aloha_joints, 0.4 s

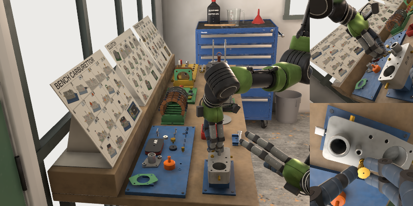R joints -33 10 91 -38 -111 -80, 470 -35 98, 0 4 -100, -22 98 4, 6, tips 0 -12 146, 12 12 147, -12 11 146. L joints 31 -19 101 59 -108 -63, 380 136 163, 56 -83 6, -51 -40 -76, 126, tips 0 75 145, 12 -74 147, -12 -74 147. Torso joints 776. Base. Camera 622 869 608, 1 -93 -37, -100 1 -6
[0.547, -0.335, 1.765, 1.024, -1.886, -1.106, 1.00, 0.000, 0.075, 0.145, 0.012, -0.074, 0.147, -0.012, -0.074, 0.147, -0.582, 0.178, 1.591, -0.664, -1.942, -1.396, 0.05, 0.000, -0.012, 0.146, 0.012, 0.012, 0.147, -0.012, 0.011, 0.146, 0.776, 0.000, 0.000, 0.000]

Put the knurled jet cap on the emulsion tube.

[0.547, -0.334, 1.764, 1.024, -1.886, -1.106, 1.00, 0.000, 0.075, 0.145, 0.012, -0.074, 0.147, -0.012, -0.074, 0.147, -0.584, 0.175, 1.550, -0.654, -1.908, -1.366, 0.00, 0.000, -0.006, 0.143, 0.012, 0.005, 0.144, -0.012, 0.006, 0.145, 0.776, 0.000, 0.000, 0.000]
